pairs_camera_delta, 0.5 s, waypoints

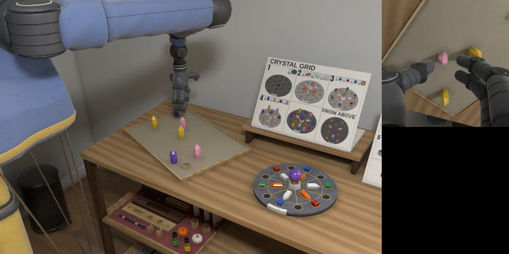R -35 -98 1929, 7 88 47, -31 47 -83, 36, tips 0 -30 177, 15 28 178, -15 28 178. Base. Camera 981, -7 -87 -48

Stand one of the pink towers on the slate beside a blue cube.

position x=-8 y=+21 z=+24 rotation rx=+0.5 ry=+0.1 rz=-0.2 grip=-1 thumb thumb_x=+0 thumb_y=+0 thumb_z=+0 index index_x=+0 index_y=+0 index_z=+0 middle middle_x=+0 middle_y=-1 middle_z=+0
